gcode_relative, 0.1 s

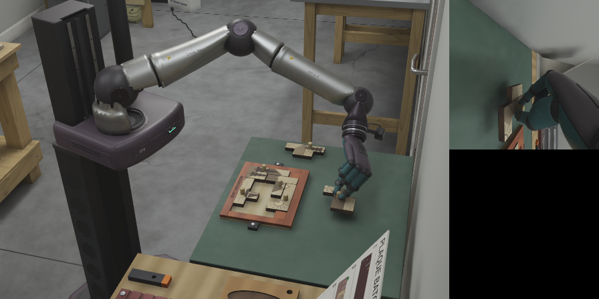R 640 148 53, -29 -59 -76, 87 -49 5, 1, tips 15 34 124, 16 56 126, 7 44 67, -10 41 60, -21 40 54. Base. Camera 1142 -951 982, -51 66 -55, 81 59 -5

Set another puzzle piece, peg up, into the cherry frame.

G91 G1 X-0.3 Y0.1 Z0.2 A0.0 B0.0 C0.2 S0.0
